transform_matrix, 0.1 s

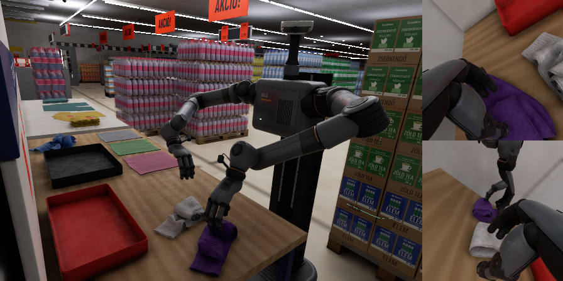R 507 -126 101, 6 33 -94, 18 92 34, 50, tips 17 13 123, 27 80 125, 6 80 125, -16 80 121. L 561 146 70, -5 -1 -100, -97 -23 5, 53, tips 17 -12 123, 27 -81 125, 6 -82 124, -16 -82 121. Base. Camera 1026 654 537, -61 -74 -29, -78 63 4
right matrix: -0.981 0.182 0.065 0.507 0.194 0.924 0.330 -0.126 0.000 0.337 -0.942 0.101; gripper: 0.050; thumb: 0.017 0.013 0.123; index: 0.027 0.080 0.125; middle: 0.006 0.080 0.125; ring: -0.016 0.080 0.121
left matrix: 0.228 -0.972 -0.052 0.561 -0.974 -0.228 -0.014 0.146 0.001 0.054 -0.999 0.070; gripper: 0.053; thumb: 0.017 -0.012 0.123; index: 0.027 -0.081 0.125; middle: 0.006 -0.082 0.124; ring: -0.016 -0.082 0.121
base: 0.000 0.000 0.000

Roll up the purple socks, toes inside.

right index: 0.026 0.080 0.125; ring: -0.015 0.080 0.121
left matrix: 0.254 -0.967 -0.005 0.554 -0.967 -0.254 0.001 0.146 -0.002 0.004 -1.000 0.069; gripper: 0.056; thumb: 0.017 -0.010 0.123; index: 0.027 -0.083 0.125; middle: 0.006 -0.084 0.124; ring: -0.016 -0.084 0.121
